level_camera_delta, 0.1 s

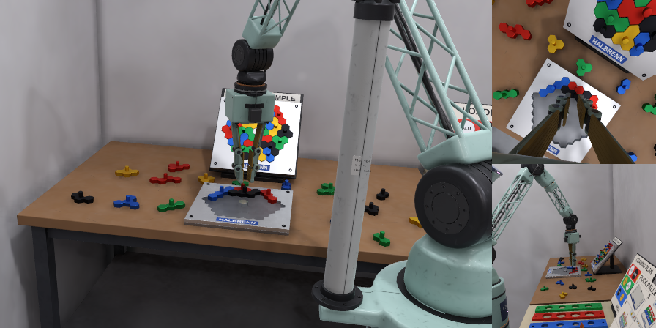R 26 530 1403, 0 100 1, 95 0 30, 19. Base. Camera 609, 2 34 94, 100 -5 0

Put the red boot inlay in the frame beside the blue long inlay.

R478490516500500500507 B500500500
